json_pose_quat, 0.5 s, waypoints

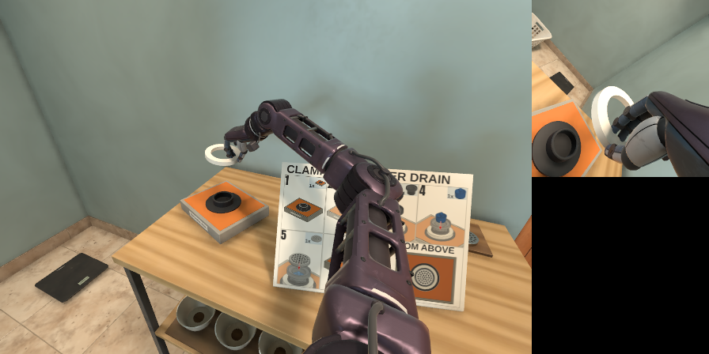R 465 -607 232, 24 -23 -94, 97 -1 24, 10, tips 13 27 104, 21 49 106, 5 51 105, -8 36 47, -19 35 42. Base. Head -62 29. Camera 92 -84 524, 41 -77 -49, -88 -47 0
{"arm": {"position": [0.465, -0.607, 0.232], "rotation": [0.167, 0.710, 0.684, 0.005], "gripper": 0.010, "thumb": [0.013, 0.027, 0.104], "index": [0.021, 0.049, 0.106], "middle": [0.005, 0.051, 0.105], "ring": [-0.008, 0.036, 0.047], "little": [-0.019, 0.035, 0.042]}, "base": [0.000, 0.000, 0.000], "head": [-1.086, 0.509]}

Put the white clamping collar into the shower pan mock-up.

{"arm": {"position": [0.500, -0.605, 0.169], "rotation": [0.072, 0.799, 0.593, -0.062], "gripper": 0.000, "thumb": [0.016, 0.047, 0.096], "index": [0.018, 0.036, 0.100], "middle": [0.004, 0.042, 0.101], "ring": [-0.008, 0.035, 0.047], "little": [-0.018, 0.035, 0.042]}}
